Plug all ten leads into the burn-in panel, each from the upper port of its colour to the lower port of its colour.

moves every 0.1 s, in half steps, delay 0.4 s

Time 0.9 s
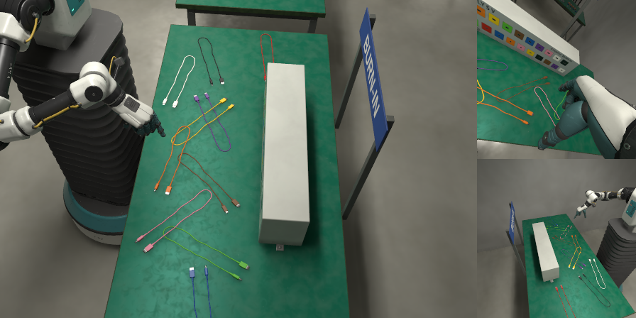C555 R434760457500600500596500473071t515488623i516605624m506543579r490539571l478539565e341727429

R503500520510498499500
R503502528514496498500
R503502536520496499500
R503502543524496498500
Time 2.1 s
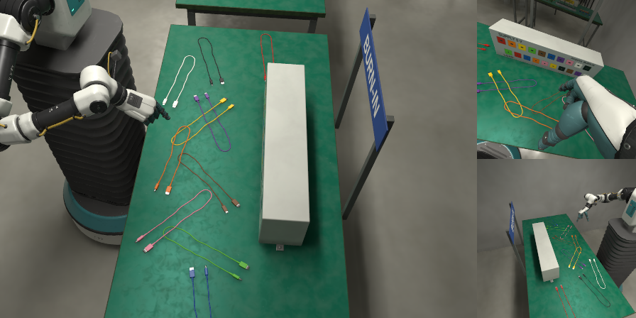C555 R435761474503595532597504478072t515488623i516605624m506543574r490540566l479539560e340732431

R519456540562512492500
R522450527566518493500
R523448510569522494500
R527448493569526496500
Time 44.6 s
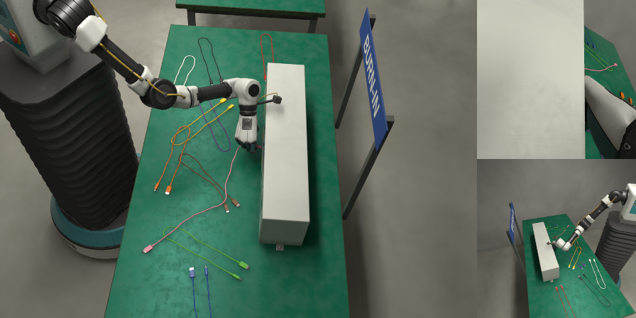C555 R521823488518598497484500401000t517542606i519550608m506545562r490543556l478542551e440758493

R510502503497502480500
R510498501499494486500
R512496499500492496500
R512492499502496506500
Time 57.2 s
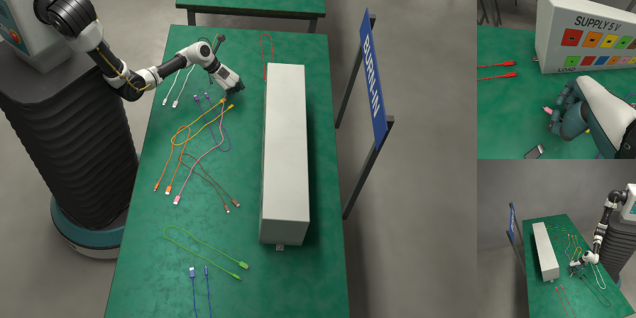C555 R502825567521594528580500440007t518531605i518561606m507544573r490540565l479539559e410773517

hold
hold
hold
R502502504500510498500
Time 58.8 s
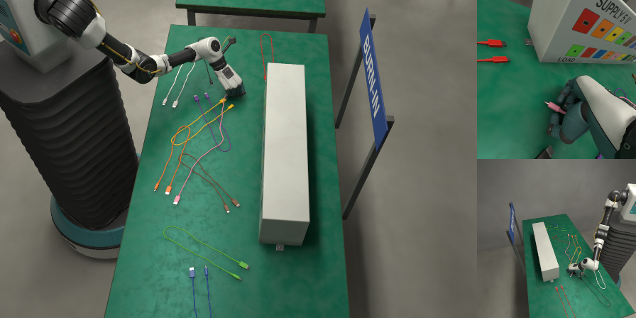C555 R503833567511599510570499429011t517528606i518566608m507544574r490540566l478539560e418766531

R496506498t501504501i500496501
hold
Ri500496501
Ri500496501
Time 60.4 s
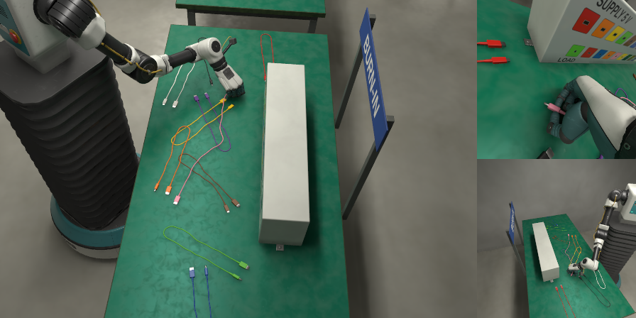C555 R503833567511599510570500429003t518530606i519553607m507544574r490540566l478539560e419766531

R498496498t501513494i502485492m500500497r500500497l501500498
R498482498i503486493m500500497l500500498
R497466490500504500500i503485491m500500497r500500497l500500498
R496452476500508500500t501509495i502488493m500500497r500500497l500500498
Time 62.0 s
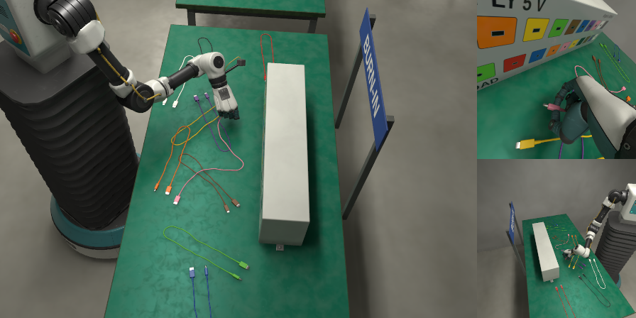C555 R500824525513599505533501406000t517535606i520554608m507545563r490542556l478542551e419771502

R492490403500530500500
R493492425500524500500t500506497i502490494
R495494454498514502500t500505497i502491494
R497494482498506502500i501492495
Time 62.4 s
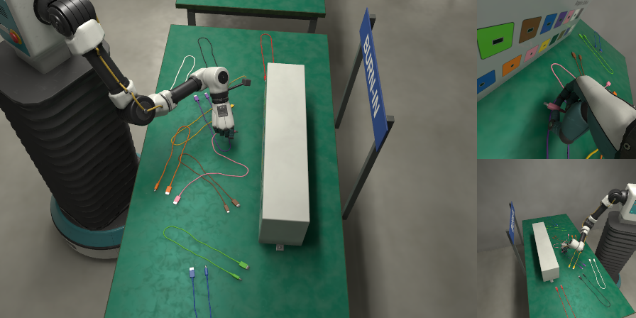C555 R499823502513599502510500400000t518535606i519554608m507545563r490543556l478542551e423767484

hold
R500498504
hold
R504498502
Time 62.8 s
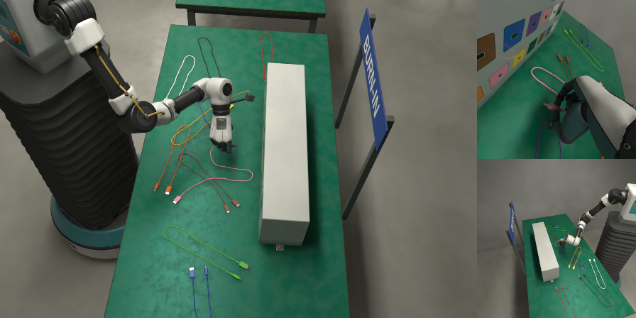C555 R498822489514599500496500400000t518534606i520554608m507545563r490543556l478542551e426760470

R526496500500504500500
R552496499500510498500
R576496499500514498500
R584496499500516498500i502491494
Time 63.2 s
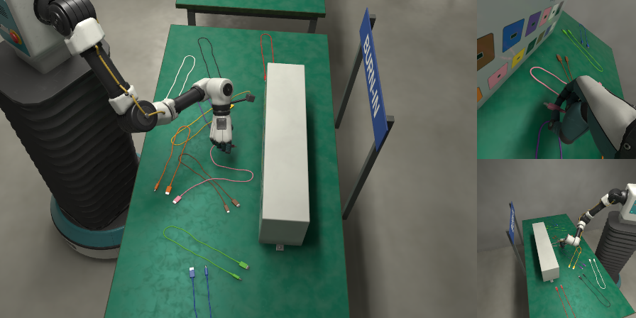C555 R498822488513599499495500400000t518534606i519554608m507545563r490543556l478542551e426760470

R572494500500512498500t500507496i502489493
R550496501t501508496i503488492
R532496500t501510495i503487491
R520494499t501506497i501490494
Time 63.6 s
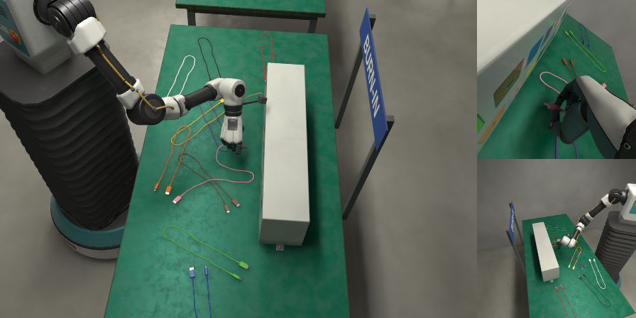C555 R507822488513599499489500401000t518534606i519554608m507545563r490543556l478542551e432760478

R512494499t501504498i502492495
R506496500500498498500
R504496502500500500500t500504498
R506494504500502500500t500506497i500490494
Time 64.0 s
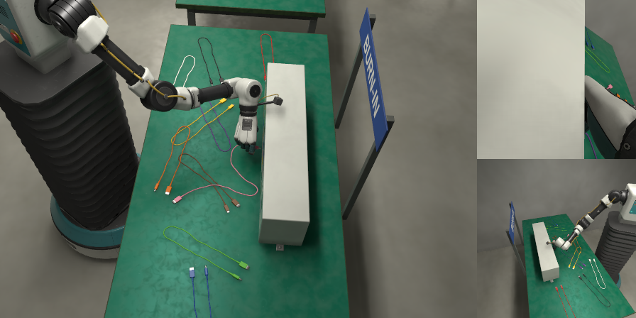C555 R520822487514599498484500401000t518534606i519553608m507545563r490543556l478542551e440757490

R506496502498496494500t500508496i500489492
R504498500499486490500t501509495i501487491
R504496500500488494500t502511494i502486490
R504494502500494502500t502512493i503485489
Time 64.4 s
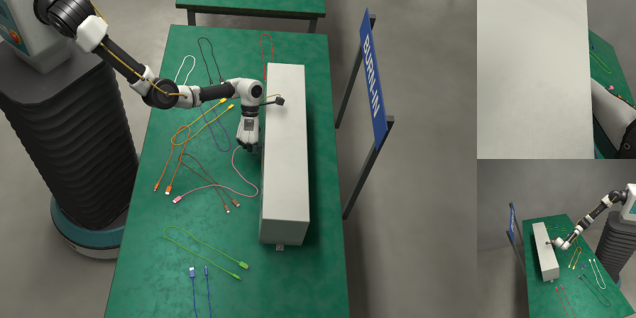C555 R521822487514599498484500401000t518534606i521554608m507545563r490543556l478542551e442757492

Rt502513493
R502496504500500502500
hold
hold
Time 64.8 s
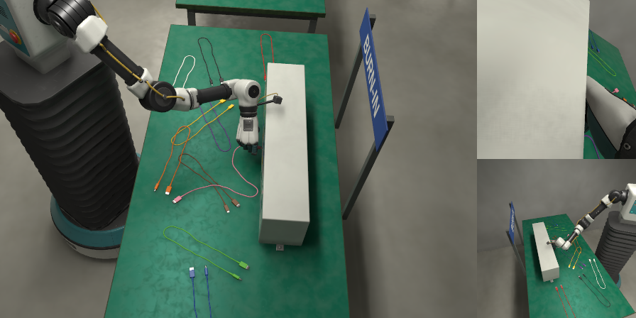C555 R522822487517598499489500401000t518535606i519554608m507545563r490543556l478542551e440757490

R502496502500502500500t502515491i504482487
R502498504500504500500t503520487i505478482
R504498502500500500500t503521487
R504496502500492500500t503522486i506476481
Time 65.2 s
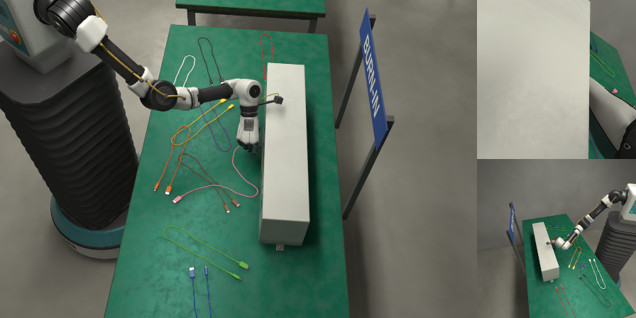C555 R522822487516599498489500401000t518535605i519554607m507545563r490543556l478542551e441757491

R506496502500494500500t503522487
R506496502500500498500
hold
hold
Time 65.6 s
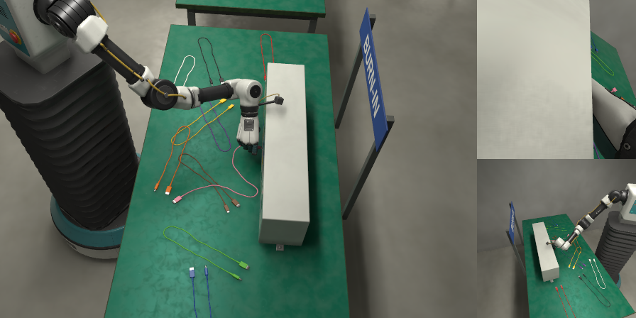C555 R522822487515599498488500401000t518536605i519553607m507545563r490543556l478542551e441757492

R504492506500502500500t504523485i506475478
R506490506502504500500t505524484
R506492506500500496500i507474477
R508494504500492492500
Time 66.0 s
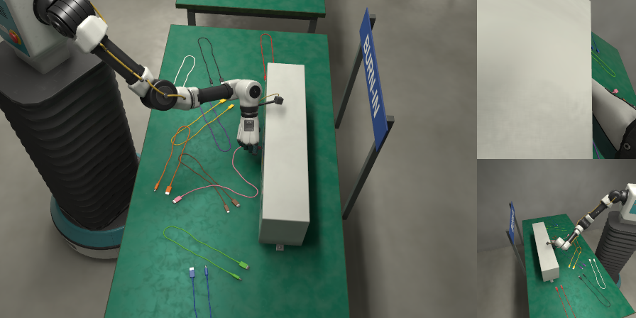C555 R522822487516599498489500401000t517536605i519554608m507545563r490543556l478542551e441757491

R508492502500490496500
R510490503500494504500
R510492505500500504500
R510492507500504500500
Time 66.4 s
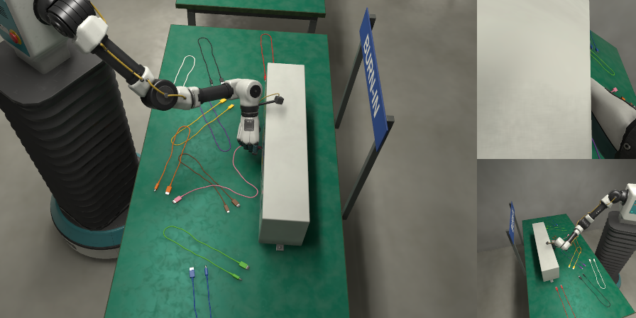C555 R522822487516599498487500401000t517536605i519554608m507545563r490543556l478542551e441757491

hold
hold
R502494504500500502500
R496494502500502504500
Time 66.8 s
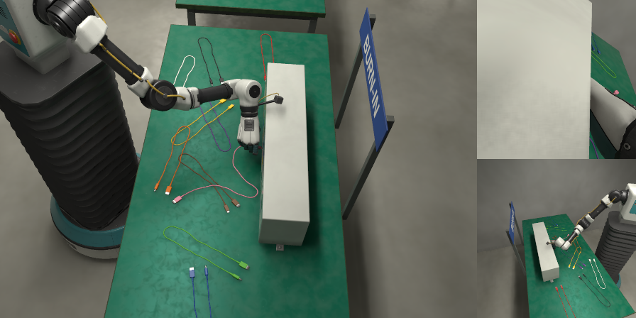C555 R522822487516599498490500400000t517536605i519554608m507545563r490543556l478542551e441757491

R494494502
hold
hold
R502492502500498504500
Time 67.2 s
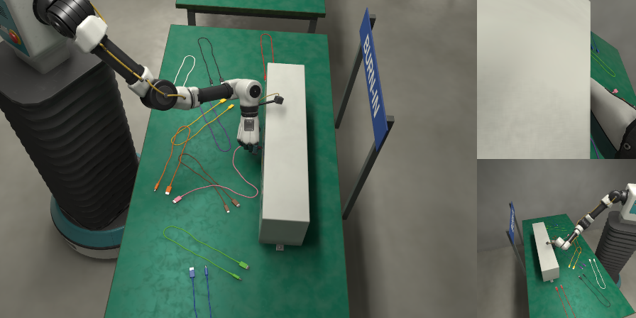C555 R522822487516599498489500401000t518536605i519554608m507545563r490543556l478542551e441757491

R506492502500496508500
R508494504500502502500
R508496506500508494500t504523485i507474476
R508498504501508484500
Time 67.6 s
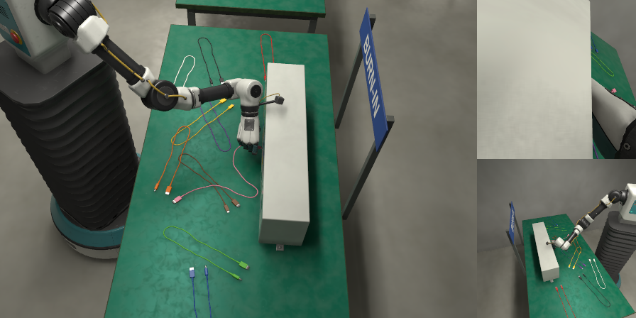C555 R522822487514599498488500401000t518536605i519554608m507545563r490543556l478542551e441757491

R508500502501500480500
R510498501499494486500
R510494501500490496500
R512492503500494506500
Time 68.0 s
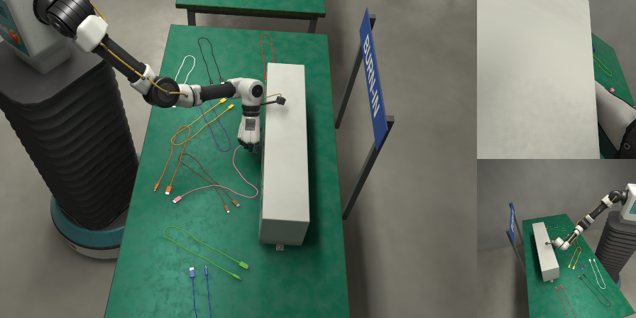C555 R522822487514599498485500401000t517536605i519554608m507545563r490543556l478542551e442756494

R512490505499500512500
R510492507500504506500
R510494507500504496500
hold
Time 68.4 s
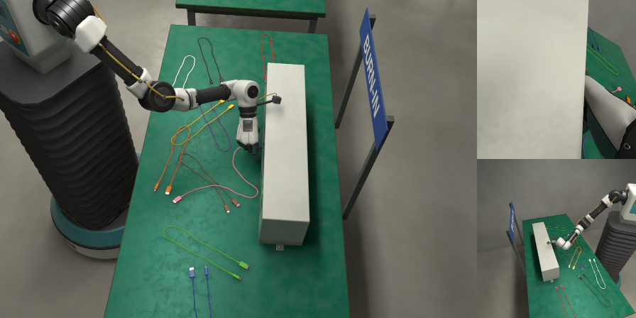C555 R522822487521598499489501401000t517536605i519554608m507545563r490543556l478542551e440758490

Rt505522487
R510494505500500498500
hold
hold
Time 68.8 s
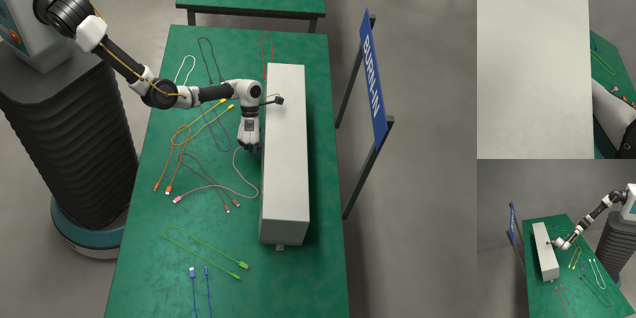C555 R523822487518598498486500401000t517537604i519554608m507545563r490543556l478542551e441757492

R504492504500502506500
R498492504501504510500t504517491i505478483
Rt501506497i502491495
R500492504500500504500t500499500i500501500
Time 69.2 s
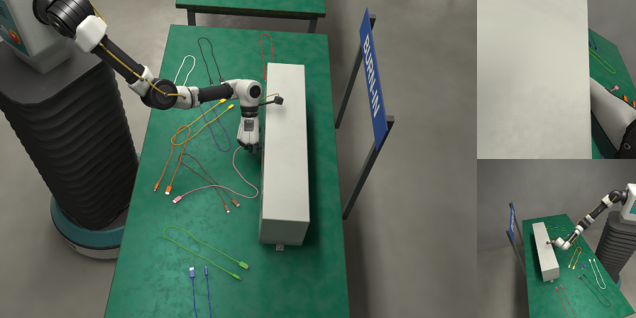C555 R523822487519598498485501401000t516537604i519554608m507545563r490543556l478542551e441757492

Rt499497500i499503500
R500494504t500495500i499504499
Rt501494500i499506498m500499505r500498504l500498504
Rt501498501i499506498m500499506r500499504l500499503
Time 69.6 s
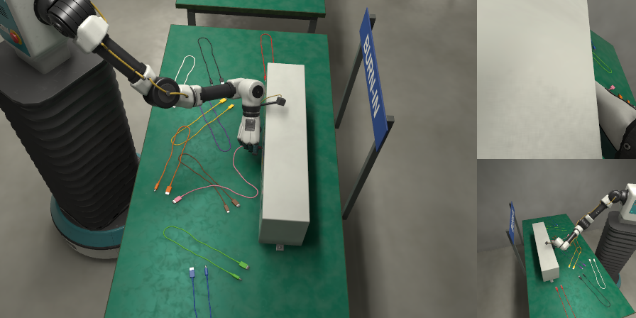C555 R522822487515599498483500401000t517536605i519554608m507545563r490543556l478542551e442756493

Rt501501501m500500506r500498507l501498506
R494496500500498500500i499501501m500500506r500500504l501500503
R482498499500488500500i500499501m500500505r500500503l500500503
R472500500500478502500m499499504r500500502l500500502
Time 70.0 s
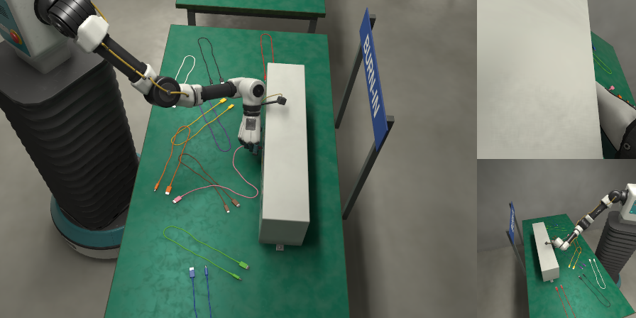C555 R523822487514599498484500401006t516531605i519560608m507545563r490543556l478541552e443756494

R476498501500482502500m499500502r500500502
hold
Rm500500501r500500502l501500501
Rt500504500i500495500r500499502l501499501
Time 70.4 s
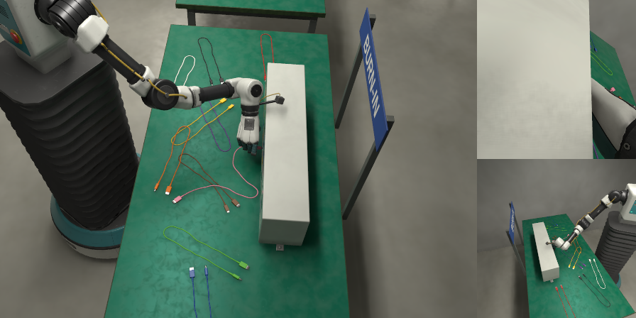C555 R521822488514599498489500401007t517532606i518563608m507544572r490541563l478540557e441757492

hold
Ri501495500
Rt500502500i501495500
Ri501495500
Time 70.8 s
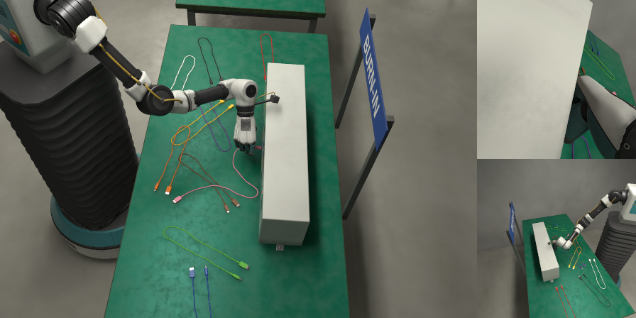C555 R519822488513599499495500400006t517532606i518563608m506543574r490541565l479540559e438758487

Rt500501501i500495500
Rt500498500i500499499
Rt501506496i501492495m500500498r500500498l500501499
Rt502514490i503486489m500500497r500500497l500500497
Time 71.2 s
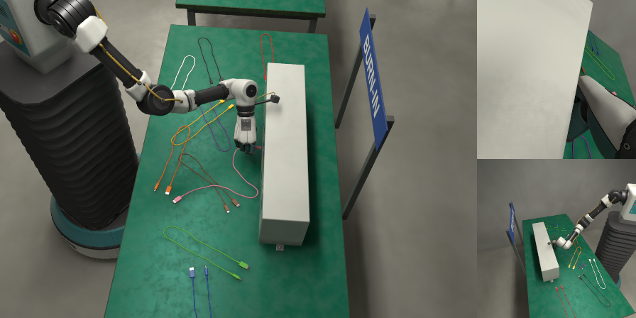C555 R519822488513599499495500400000t517536606i519556608m506543574r490540566l479539559e438758487

Rt503520487i505481486m500500497l501500497
Rt503519488i504482487m500500497r500500497l501500497
R502492502502502504500t503520488i504481486m500500497r500500497l501501497
R506488502502504506500t503520487i505480485m500500497
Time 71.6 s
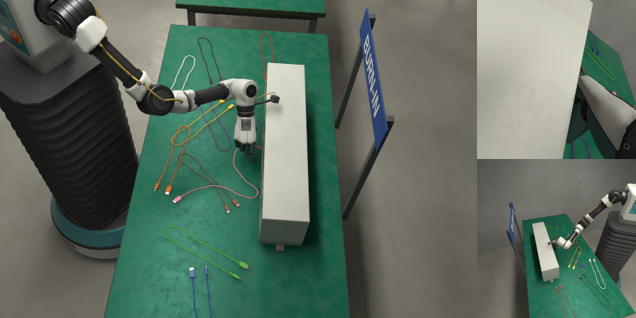C555 R519822488513599499495500400000t518537605i519553607m506543573r490540565l479539559e438758487

R508490502500508502500t504523483i506478481m500500497r500500497l500500498
R508496502498510494500t504524482i506477480m500500497l500500498
R510500503499506488500t504525481i506477479m500500497r500501497l500500498
R510500501499500484500m500500497l500501498
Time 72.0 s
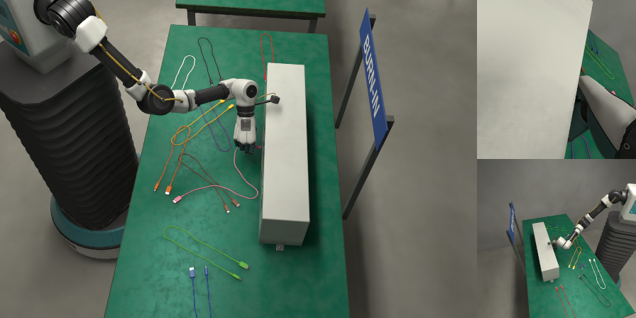C555 R518822488511599500493501400000t518541604i520550606m506543569r490540562l479540555e438758487

R510498499499494488500i506476478m500501498r500501498
R504496498498494498500t505525480m500501499l500501499
R504492498500498506500m500501499r499501499l500501499
R506490502501502510500r499501499
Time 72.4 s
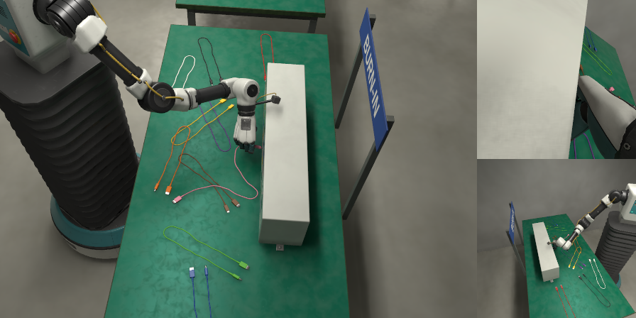C555 R519822488516599499489501401000t518542605i519550607m506543565r490541558l479540553e439758489

R506492502500504504500
R504496502498506498500r500501499
hold
R502498500500502498500r500501499
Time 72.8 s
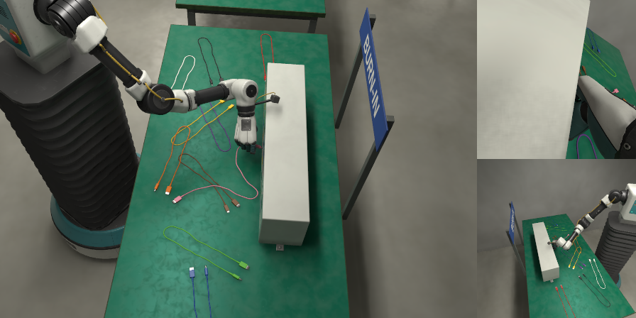C555 R520822488516599499491501400000t518542605i519551608m506545562r490542557l478541551e438758488

hold
hold
hold
Rt503517487i504483485m500499504r500499502l500499501
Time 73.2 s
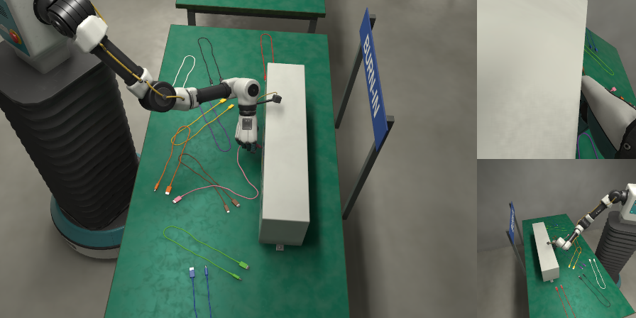C555 R520822488516599498488500401000t518542606i519551608m506545561r490542556l478541551e440758490

Rt501502497i501500496m500499505r500498506l501499503
Rt500489501i498512500m500498510l501498507
Rt500487502i498514501m500500511r500499508l500499505
Ri498511501m500500511l500499503
Ri499505500m500501508r500499503l500500502
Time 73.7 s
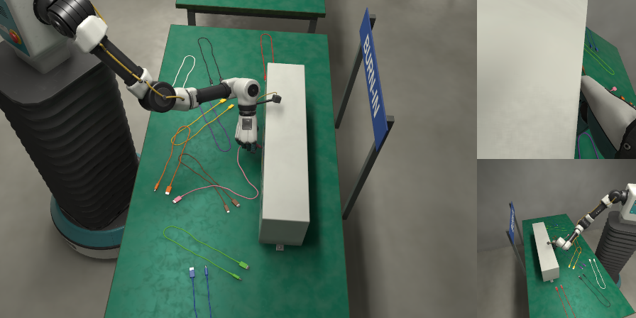C555 R520822488517599498488500401000t518542606i519551608m506545561r490543556l478541551e440758490

Rt500498500m500501506r500500501
R504496500i500501500m500501505l500500502
R498484502
R490472501500498502500
